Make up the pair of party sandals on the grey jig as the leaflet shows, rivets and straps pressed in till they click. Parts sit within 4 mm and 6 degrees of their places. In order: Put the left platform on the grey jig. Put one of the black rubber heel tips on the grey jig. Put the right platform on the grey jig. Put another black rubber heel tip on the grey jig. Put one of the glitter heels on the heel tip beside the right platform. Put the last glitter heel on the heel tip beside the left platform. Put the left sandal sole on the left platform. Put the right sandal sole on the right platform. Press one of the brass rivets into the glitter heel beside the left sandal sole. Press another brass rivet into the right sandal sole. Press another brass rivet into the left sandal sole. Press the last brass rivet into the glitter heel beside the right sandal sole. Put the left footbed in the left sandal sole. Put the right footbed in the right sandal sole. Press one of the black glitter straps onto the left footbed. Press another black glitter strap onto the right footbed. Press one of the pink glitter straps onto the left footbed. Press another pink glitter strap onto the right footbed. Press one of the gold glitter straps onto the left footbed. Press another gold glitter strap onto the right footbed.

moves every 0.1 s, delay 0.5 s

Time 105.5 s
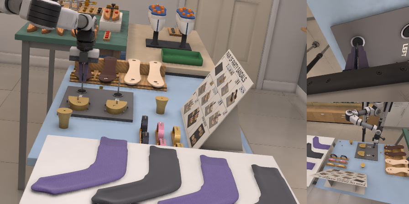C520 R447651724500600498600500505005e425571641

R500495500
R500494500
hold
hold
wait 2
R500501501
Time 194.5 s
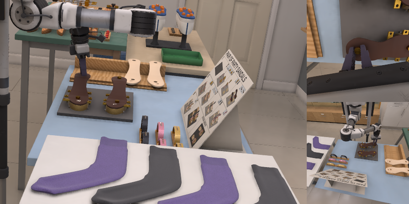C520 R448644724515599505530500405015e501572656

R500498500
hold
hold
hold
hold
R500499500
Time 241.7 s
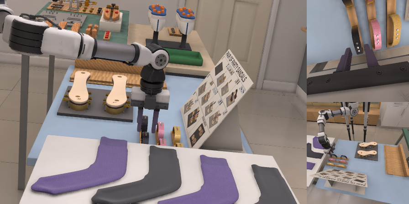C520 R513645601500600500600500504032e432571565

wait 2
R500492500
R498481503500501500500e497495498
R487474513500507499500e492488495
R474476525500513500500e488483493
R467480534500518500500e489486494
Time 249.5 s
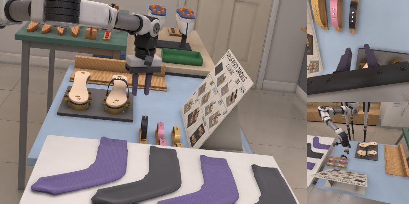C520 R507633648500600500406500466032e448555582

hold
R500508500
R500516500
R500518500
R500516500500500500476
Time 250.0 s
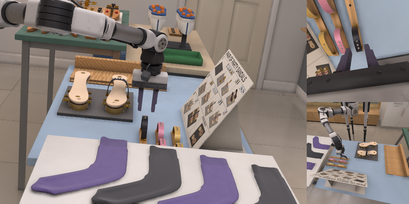C520 R512641635500600500400500496032e446559578

R500512500
R500508500
hold
hold
hold
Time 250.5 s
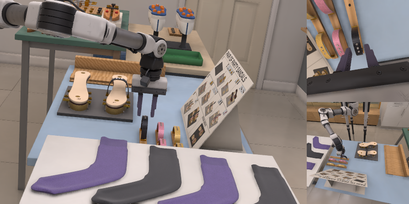C520 R512646635500600500400500495032e447561578

hold
hold
R500490500
R499479501
R495469504500497500500
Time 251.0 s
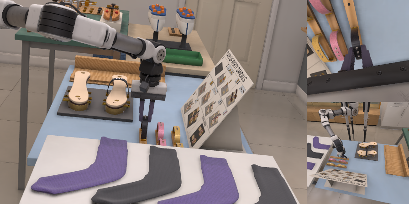C520 R512649635500600500400500495017e447563579

R489466510500492500500
R478473522500485500500
R469482532500479500500
R464488536500475500500
R463492536500474501500
R463494537500474501500
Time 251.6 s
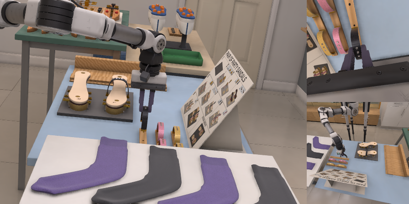C520 R511639637500600500400500492017e446559578

R463495537500475500500
R463495537500475500500e510501511
R463496537500474501500e513502515
R463496537500474501500
R463496537500475500500
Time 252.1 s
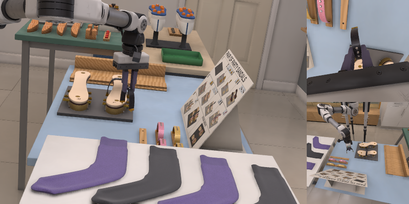C520 R493631654500600500413500452017e445552580

R463496537501475500500
R463497537501474500500
R463499537500474500500
R463502537500475500500
R467509534500478501500
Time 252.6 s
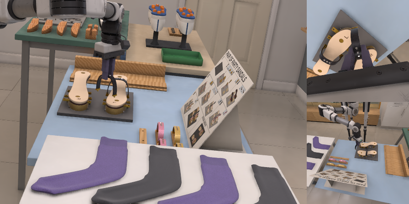C520 R473629675500600499446500416017e452551588

R472516528500481501500
R484520516500489500500
R495520505
R499512500
R500504500
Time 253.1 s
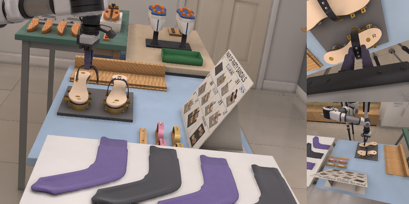C520 R454628696501600500491500400017e461550605

R500500500500500500500
hold
R501500500
R501502500501500500500
R501504500
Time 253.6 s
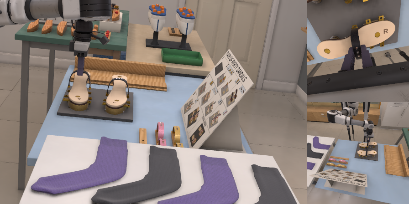C520 R448637701500600500504500400017e466555616

R501504499
R500504500
R500504500
R500504500
R500505500
R500505500e501506500
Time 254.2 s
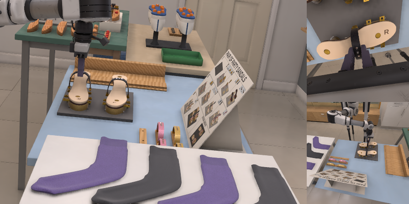C520 R448638701500600501504501400017e466556615

R500504500
R500504500
R500504500
R500504500501500500500
hold
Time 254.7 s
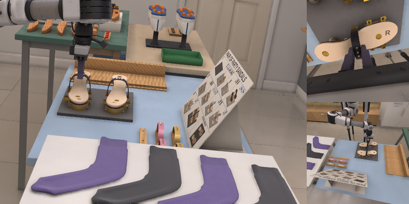C520 R448640701500600501504501400017e467557616

hold
R500501500
R500498500
hold
R500498499
hold
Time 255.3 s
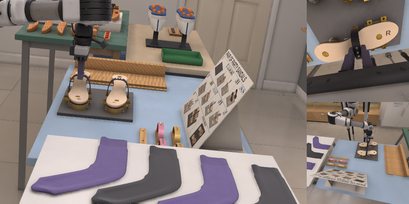C520 R448641701500600501504501400017e467558615

hold
R500500501
R500501501500500500514
R500501500500500500510
hold
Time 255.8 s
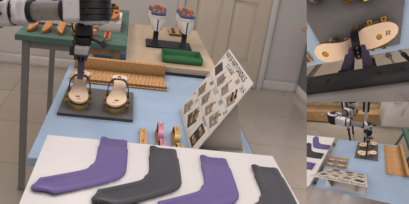C520 R448640701500600501504501400017e467558615

hold
hold
hold
R500498500
R500489500
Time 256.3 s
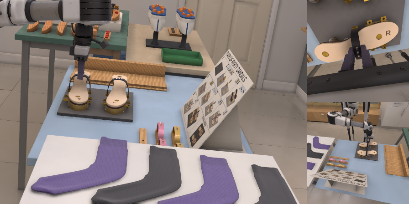C520 R448641701500600501504501400018e467558615

R501480498500499500500
R509475492500494500500
R520475484500488500500
R531484475500483500500
R538495469499479500505
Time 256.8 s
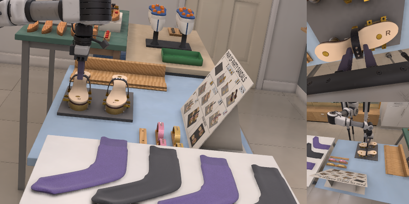C520 R448640701500600501504501400027e467558615

R541501466499476500500
R542504466500476499500
R542506466500476499500
R541507466499476500500
R541507466499476500500
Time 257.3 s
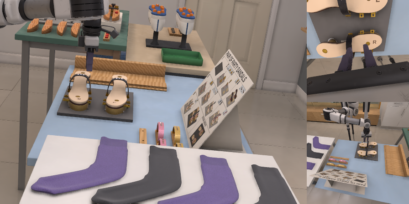C520 R458629693500600501524501403027e462553605

R542507467500476499500
R542506467500476499500
R541506466499476499500
R541507466499476499500
R541508467500476500500
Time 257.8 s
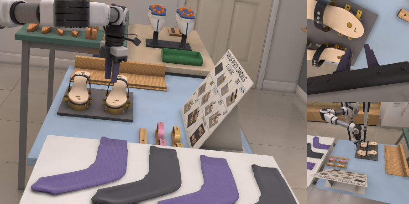C520 R481632674499600501564501423032e454558589

R541509467500477500500
R540510467500477499500
R539513468500477499500
R536515471500479499500
R526517479499485499500
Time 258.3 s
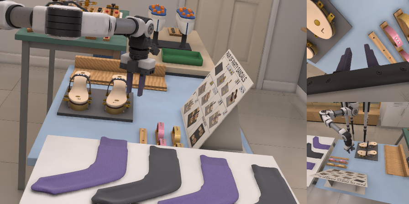C520 R503635655499600500591501459032e451563583

R516515488499491499500
R507509496500495500500
R502503499
hold
hold
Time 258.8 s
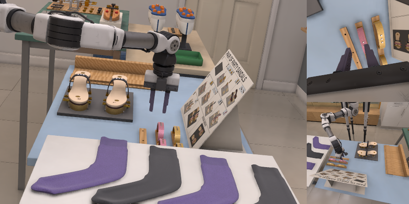C520 R523642638499600500600501498032e452570583

R500508500
R500515500
R500518500
R500516500500500499476
R500512500
R500508500
